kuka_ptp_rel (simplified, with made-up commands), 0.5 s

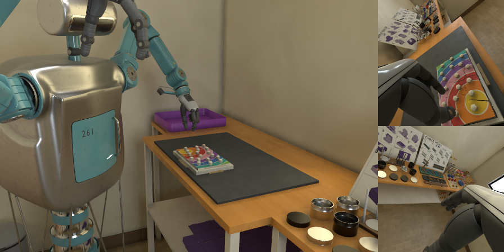R joints 123 52 -55 93 83 -115 36, 467 -322 475, 0 0 -100, 100 0 0, 96, tips 15 -12 123, 21 106 124, 4 106 125. L joints 30 139 -69 136 12 15 73, 266 432 131, 0 0 -100, -91 42 0, 16, tips 15 -25 124, 16 -69 126, 7 -43 72. Torso joints 269. Base. Camera 810 -779 496, -40 88 -26, 91 41 0

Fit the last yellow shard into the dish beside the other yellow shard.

R: PTP_REL {A1 -0.12, A2 0.11, A3 0.01, A4 0.15, A5 0.03, A6 0.07, A7 0.04}
L: PTP_REL {A1 -3.25, A2 2.74, A3 5.96, A4 -7.76, A5 -1.02, A6 8.82, A7 6.74}
L: GRIP(15.9)
L: SET_middle({middle_x 0.1, middle_y -0.5, middle_z 1.5})
